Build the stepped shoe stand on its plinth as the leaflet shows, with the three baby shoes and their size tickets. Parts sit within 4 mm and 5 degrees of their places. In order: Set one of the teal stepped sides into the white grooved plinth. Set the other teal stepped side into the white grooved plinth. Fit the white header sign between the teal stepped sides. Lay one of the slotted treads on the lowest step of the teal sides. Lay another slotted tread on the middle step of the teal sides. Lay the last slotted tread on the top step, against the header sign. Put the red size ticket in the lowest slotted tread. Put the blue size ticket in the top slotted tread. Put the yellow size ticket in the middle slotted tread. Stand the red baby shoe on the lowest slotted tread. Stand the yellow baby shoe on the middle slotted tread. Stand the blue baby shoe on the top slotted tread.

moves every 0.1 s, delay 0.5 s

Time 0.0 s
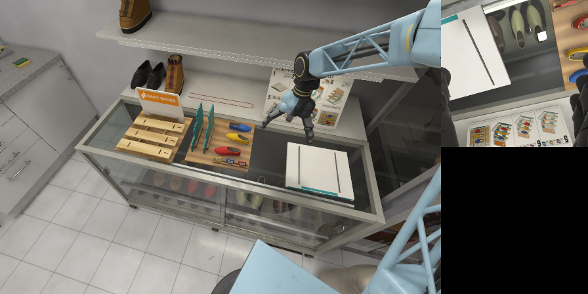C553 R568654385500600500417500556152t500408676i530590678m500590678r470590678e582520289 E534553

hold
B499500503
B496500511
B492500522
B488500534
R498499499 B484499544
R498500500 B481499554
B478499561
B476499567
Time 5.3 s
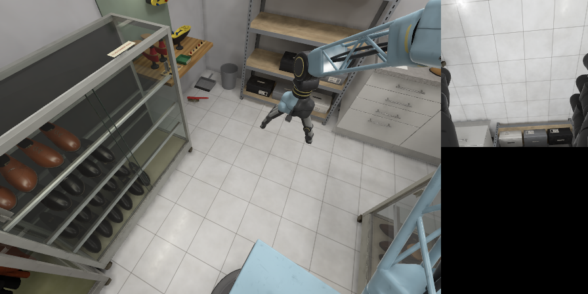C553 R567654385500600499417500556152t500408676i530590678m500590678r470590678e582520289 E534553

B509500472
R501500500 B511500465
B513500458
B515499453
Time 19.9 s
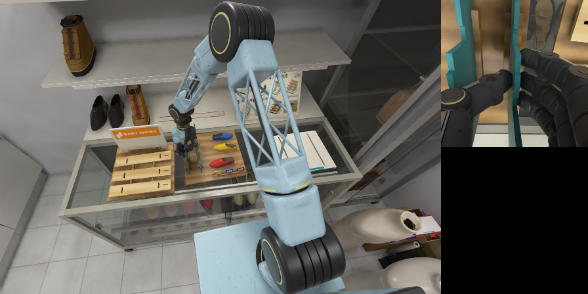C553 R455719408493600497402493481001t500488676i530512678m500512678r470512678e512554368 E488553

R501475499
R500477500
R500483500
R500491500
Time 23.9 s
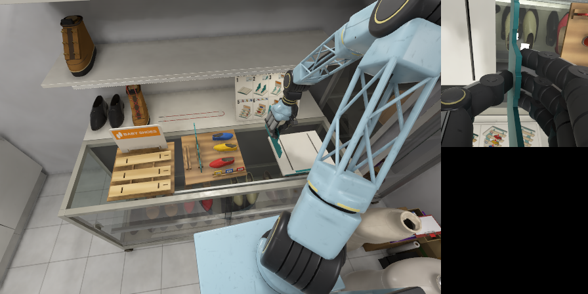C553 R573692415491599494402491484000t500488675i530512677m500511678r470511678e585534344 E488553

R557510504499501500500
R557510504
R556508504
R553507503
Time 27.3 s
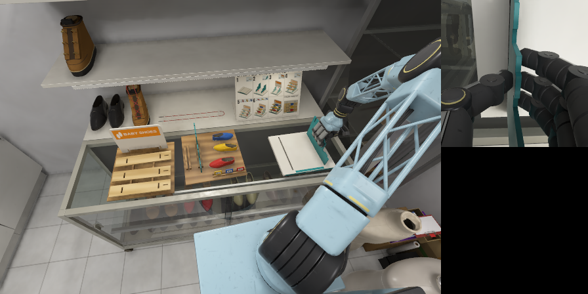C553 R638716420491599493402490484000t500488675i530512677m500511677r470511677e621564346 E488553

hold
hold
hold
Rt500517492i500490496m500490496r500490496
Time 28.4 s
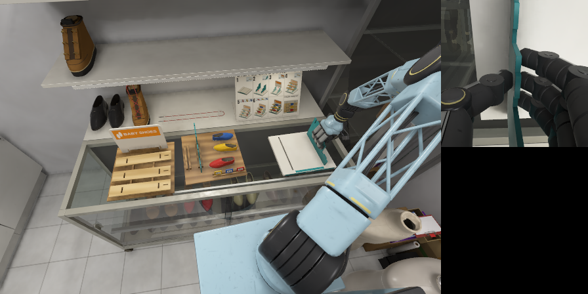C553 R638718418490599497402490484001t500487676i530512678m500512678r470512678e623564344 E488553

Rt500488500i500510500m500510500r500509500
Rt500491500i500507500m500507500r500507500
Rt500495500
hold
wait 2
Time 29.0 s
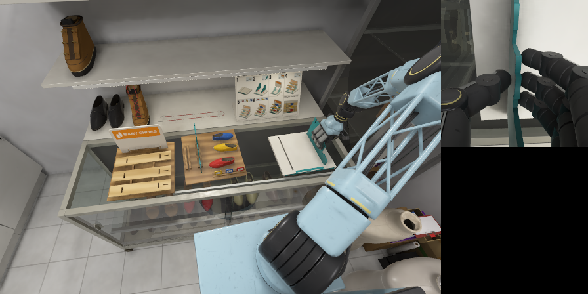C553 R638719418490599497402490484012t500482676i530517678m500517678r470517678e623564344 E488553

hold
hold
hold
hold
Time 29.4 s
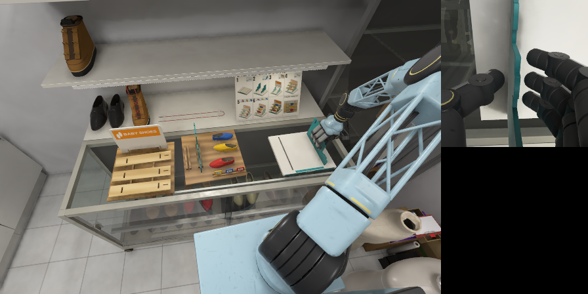C553 R638719418490599497402490484024t500475676i530523678m500523678r470522678e623564344 E488553

hold
hold
hold
R500490500
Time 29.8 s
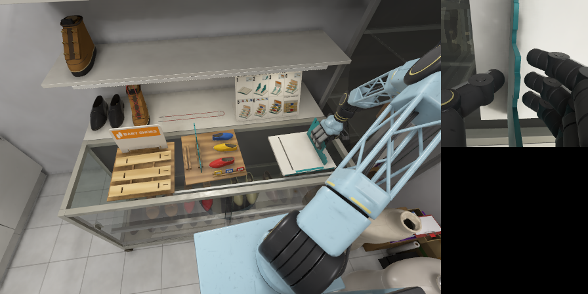C553 R638719418490599497402490484024t500475676i530523678m500523678r470522678e623564344 E488553

R500479500
R499464500
R497457499
R492453500
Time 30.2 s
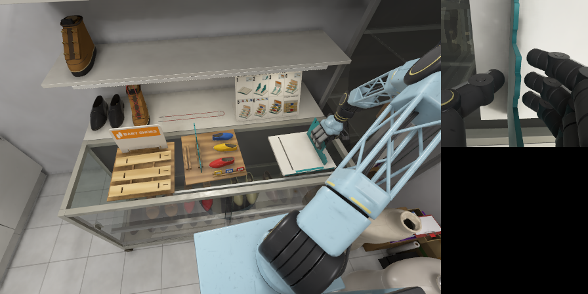C553 R638719418490599497402490484024t500475676i530523678m500523678r470522678e623564344 E488553

R483457499500500500500
R466472498
R452489497
R445497498
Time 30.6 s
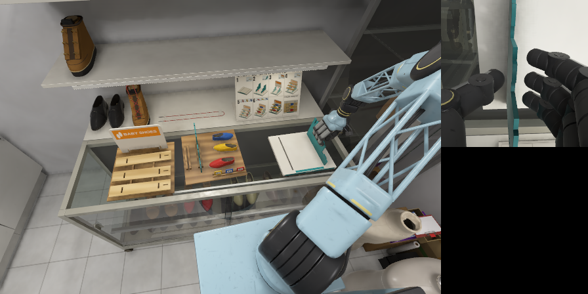C553 R638708418490600498402490484024t500475676i530523678m500523678r470522678e622559341 E488553

R444498497
R444496497500500500500
R445496497
R445496497500499500500
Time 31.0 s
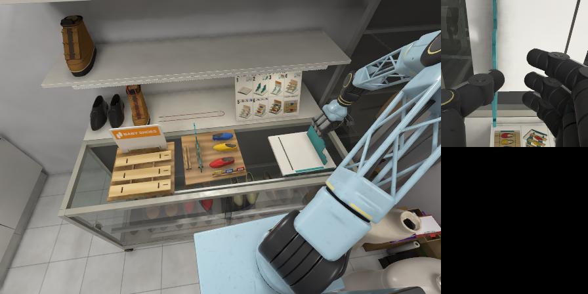C553 R628693418490600498402490484024t500475676i530523678m500523678r470522678e615547336 E488553

R445496497
R445495497
R445495497500500500500
R445495496
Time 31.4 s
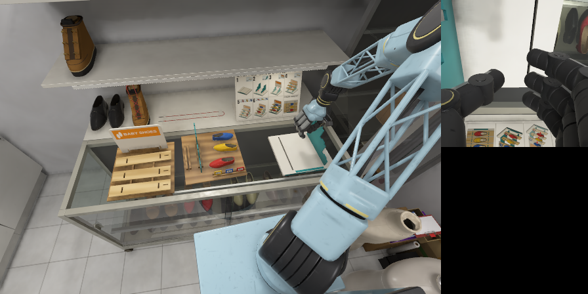C553 R605692417491600498402491484024t500475676i530523678m500523678r470522678e604540338 E488553

R445495497500500499500
R445495497
R444496497
R445496497
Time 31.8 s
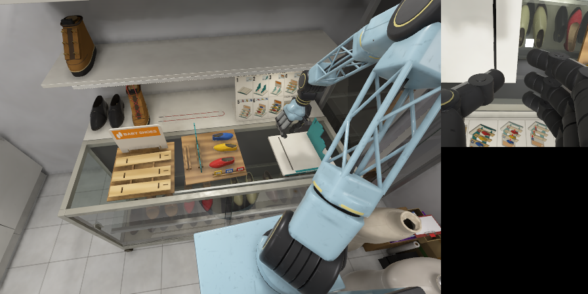C553 R582690416492600498402491484024t500475676i530523678m500523678r470522678e592534340 E488553

R445496497
R445496497500499500500
R445497497
R445498497
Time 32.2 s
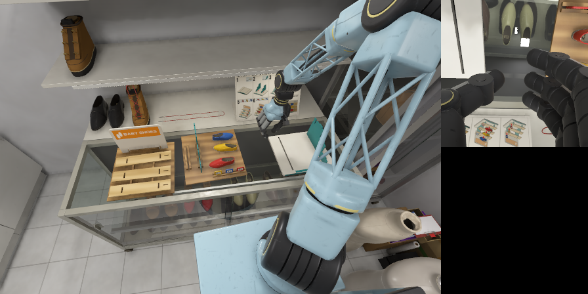C553 R558688415493600498402493484024t500475676i530523678m500523678r470522678e579530343 E488553

R445498497500500500500
R445499497
R444500497
R445502497
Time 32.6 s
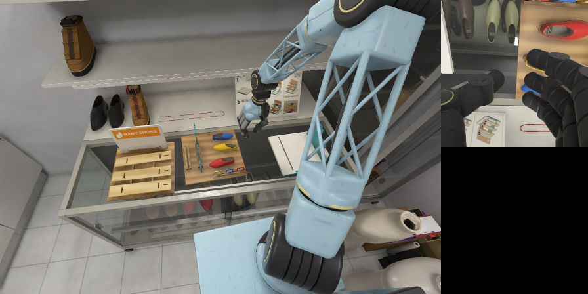C553 R535687414493600498402493483024t500475676i530523678m500523678r470522678e566528345 E488553

R445504497501500500500
R446507497
R446510496
R451513497
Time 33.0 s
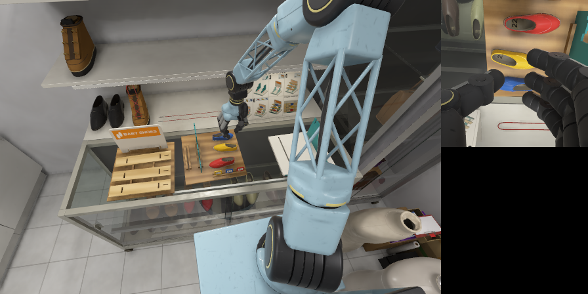C553 R512686413494600498402494483024t500475676i530523678m500523678r470522678e554528348 E488553

R458516498
R469515498500500500500
R480511498
R490505499
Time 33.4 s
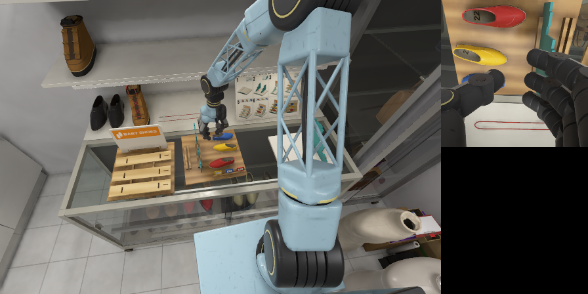C553 R489689412495600499402494483024t500475676i530523678m500523678r470522678e540530351 E488553

hold
hold
hold
R500510500
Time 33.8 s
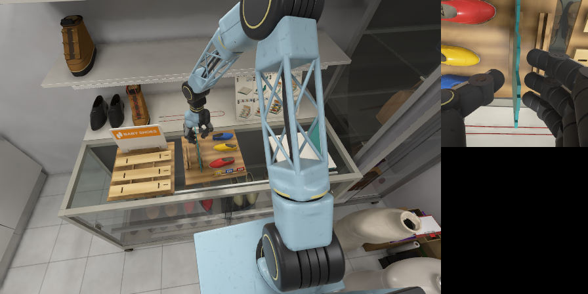C553 R473695411495600498402495483024t500475676i530523678m500523678r470522678e528536356 E488553

R500521500
R501532500500499500500
R501536501
R501534500
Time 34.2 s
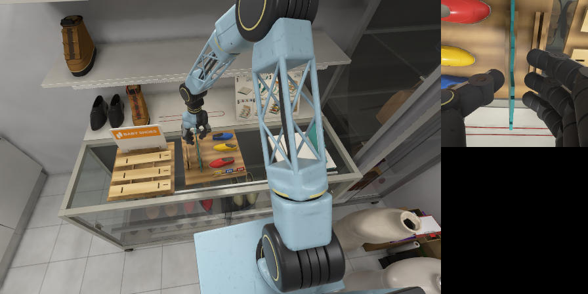C553 R471696411495600499402495483024t500475676i530523678m500523678r470522678e526537357 E488553

R500528500
R500522499
R500517499
R501510500
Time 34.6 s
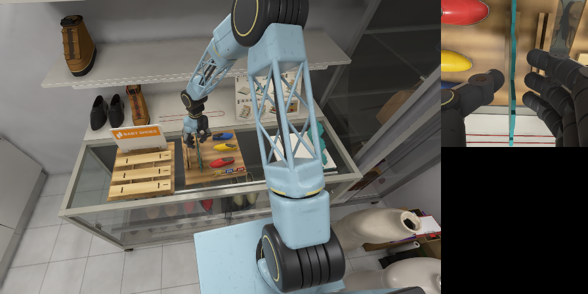C553 R471705411495600498402495482024t500475676i530523678m500523678r470522678e524542361 E488553

hold
R500500500
hold
R500500500
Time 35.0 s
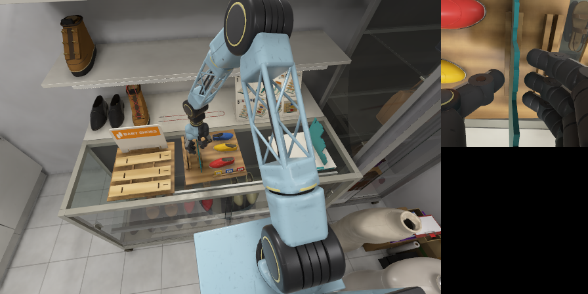C553 R471717411495600498402495482024t500475676i530523678m500523678r470522678e521549367 E488553

hold
Rt500503500i500497500m500497500r500497500
Rt500505500i500495500m500495500r500495500
hold
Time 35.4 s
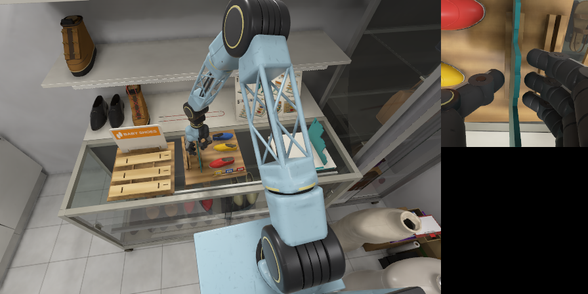C553 R471719411495600499402495482024t500475676i530523678m500523678r470522678e520551368 E488553

Rt500504500i500495500m500495500r500495500
Rt500504500i500495500m500495500r500495500
Rt500504500i500495500m500495500r500495500
Rt500504500i500495500m500495500r500495500
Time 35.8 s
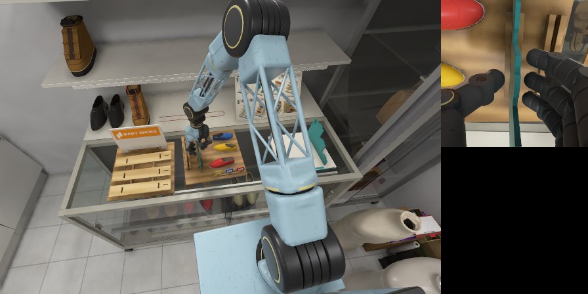C553 R471719411495600499402495482022t500476676i530522678m500521678r470521678e520551368 E488553

Rt500504500i500495500m500495500r500495500
Rt500504500i500495500m500495500r500495500
Rt500502500i500495500m500495500r500495500
Rt500504498i500498499m500498499r500498499
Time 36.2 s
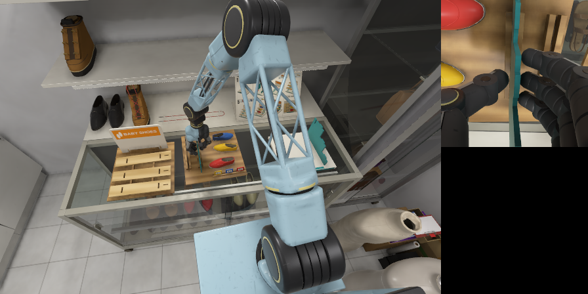C553 R471719411495600499402495482011t500481676i530516678m500516678r470515678e520551368 E488553

Rt500513494i500494497m500494497r500494497
Rt500522489i500490495m500490495r500490495
Rt500525487i500488494m500488494r500488494
Rt500524488
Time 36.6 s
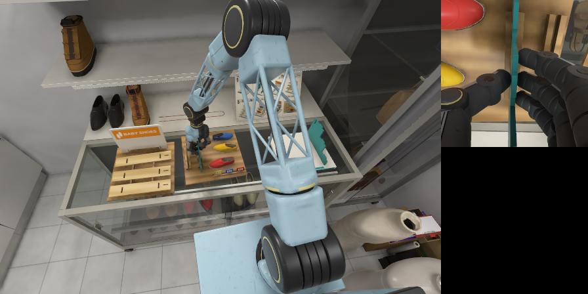C553 R471718411495600499402495482003t500484676i530511678m500511678r470511678e520551368 E488553

Ri500488495m500488495r500488495
R500495500
R500488500
R500481500
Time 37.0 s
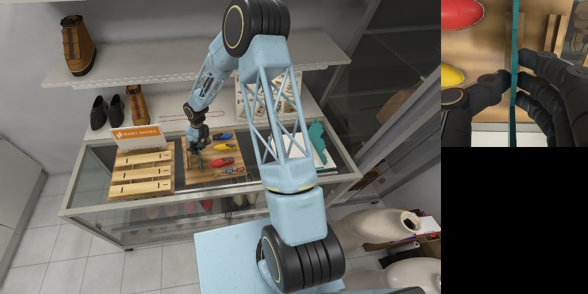C553 R471719411495600499402495482000t500486675i530510678m500510678r470510678e520551368 E488553

R501476499
R500476499
R500480500
R500488500
R500494501
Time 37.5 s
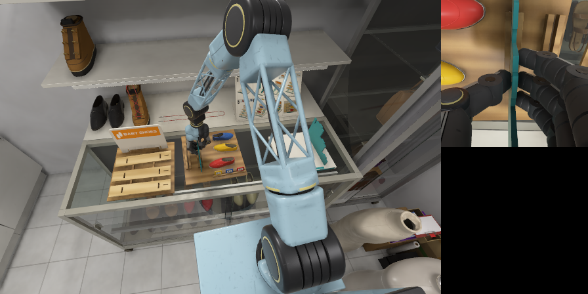C553 R471717411495600499402494482000t500486675i530510678m500510678r470510678e520550367 E488553

hold
hold
hold
R509497500
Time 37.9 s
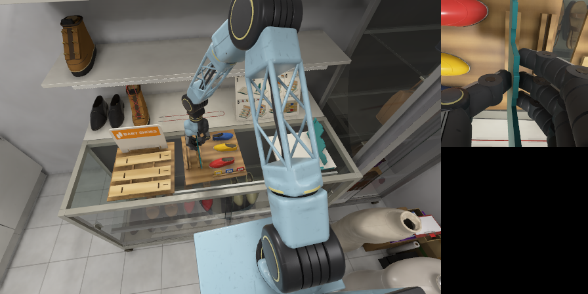C553 R471707411495600499402495482000t500487675i530510678m500510678r470510678e523544363 E488553

R520493500
R534490500500500501500
R543489500499500501500t500522489m500487494r500487494
R550492501
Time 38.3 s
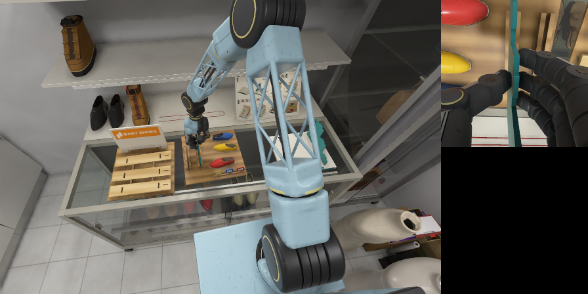C553 R471706411495600499402495482000t500487675i530510678m500510678r470510678e524543362 E488553

R553495501499501500500
R554497501
R554499500
R555500501499500500500
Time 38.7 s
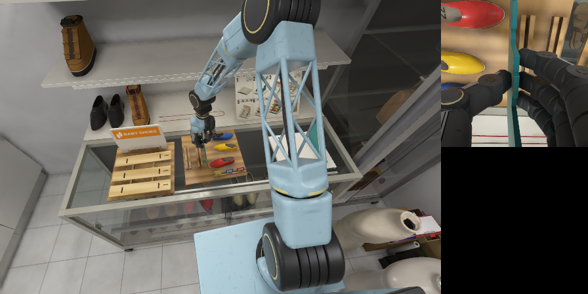C553 R481703411494600499402494482000t500487675i530510678m500510678r470510678e529540361 E488553

R555501501
R555501501499501500500
R555501500
R555502500
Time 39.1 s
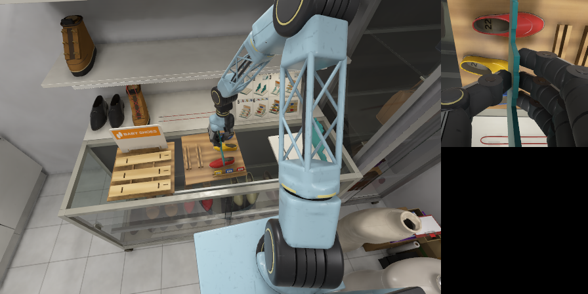C553 R503701411494600498402493483000t500487675i530510678m500510678r470510678e544537358 E488553

R555502501499500500500
R554503501
R554503501
R554503500499501500500
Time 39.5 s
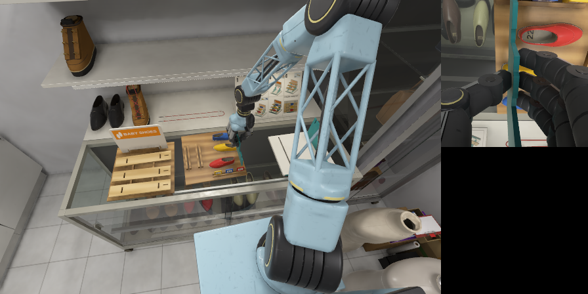C553 R526702411493600496402492484000t500487675i530510678m500510678r470510678e559536356 E488553

R554502501
R555502501
R554501500500500500500
R553501500
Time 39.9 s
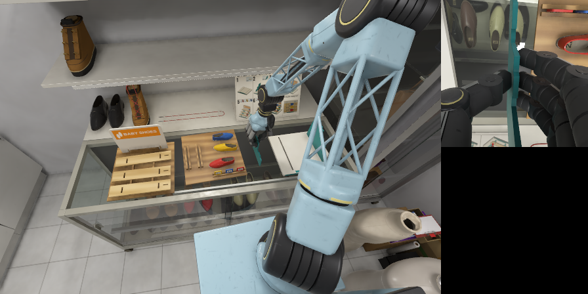C553 R549703411492600495402492484000t500487675i530510678m500510678r470510678e574537353 E488553

R549502501
R540505501499501500500
R528509500
R515514500500500500500
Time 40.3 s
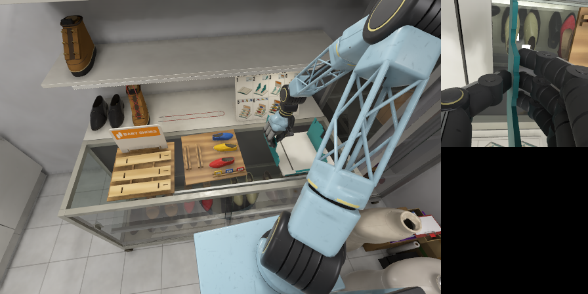C553 R572704411492600494402491485000t500487675i530510678m500510678r470510678e588539349 E488553

R506515500
R501510500
hold
hold
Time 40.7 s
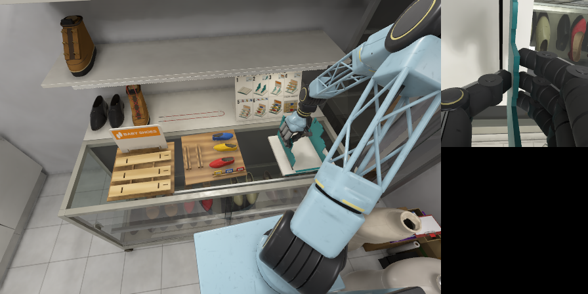C553 R591705411491599494402490486000t500487675i530510678m500510678r470510678e599543346 E488553

hold
hold
R499503500
R499505500
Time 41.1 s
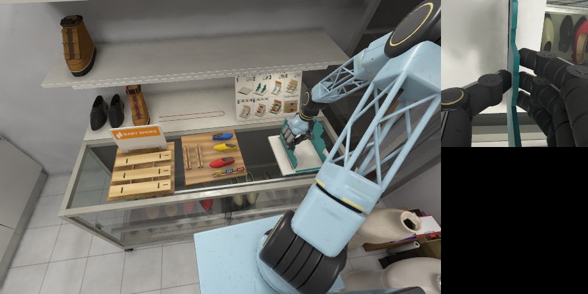C553 R594711411491599493402490485000t500487675i530510678m500510678r470510678e603547347 E488553

R499507500
R500506501
R500506501
R500505502
R499503504501500499500
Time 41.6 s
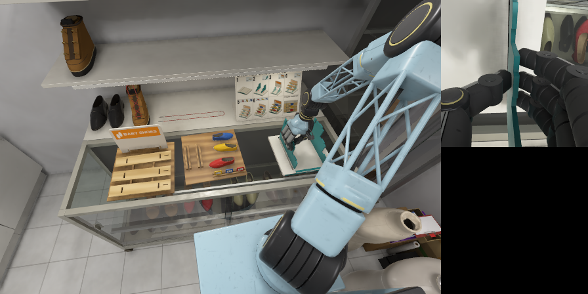C553 R593711411491599494402490485000t500487675i530510678m500510678r470510678e602547348 E488553

R499502505
R499502502502500500500
R500504499503500501500
R501505498504500501500
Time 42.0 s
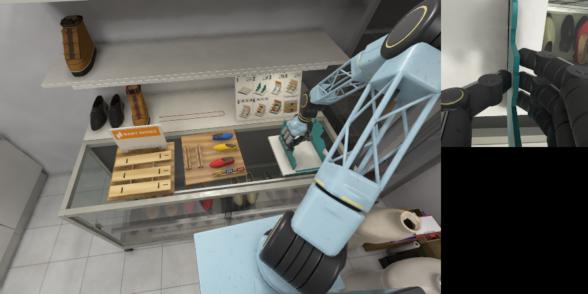C553 R593714411491599494402490485000t500487675i530510678m500510678r470510678e603549350 E488553

R500506498504500501500
R500505499
R500505499
R500503500
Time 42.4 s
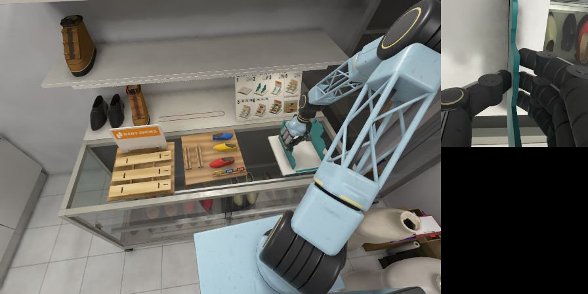C553 R593715413492600495402491485000t500487675i530510678m500510678r470510678e603550351 E488553

hold
R500500500
hold
Rt500517492i500491496m500490496r500490495
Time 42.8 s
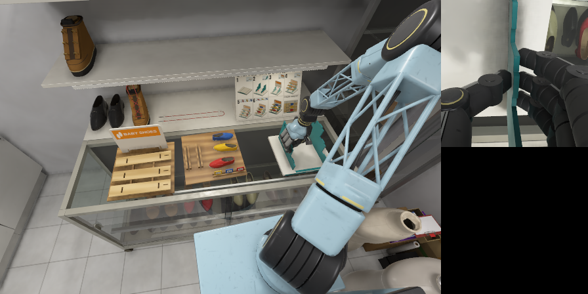C553 R593717412491600499402491485000t500487675i530510678m500510678r470510678e604550350 E488553

Rt500506498i500497499m500497499r500496499
Rt500499500i500501500m500501500r500501500
hold
Rt500499500i500501500m500501500r500501500
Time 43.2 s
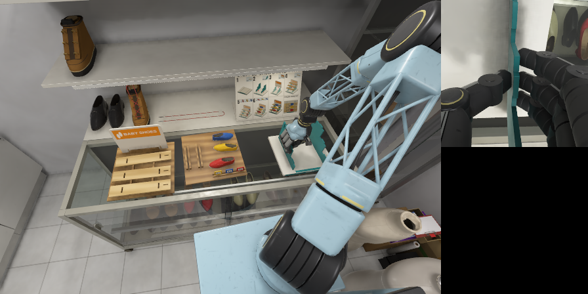C553 R593718412491600499402491485000t500487675i530510678m500510678r470510678e604551350 E488553

hold
Rt500497500i500503500m500503500r500503500
Rt500493500i500508500m500509500r500509500
Rt500489500i500510500m500510500r500511500
Rt500492500
Rt500496500r500504500
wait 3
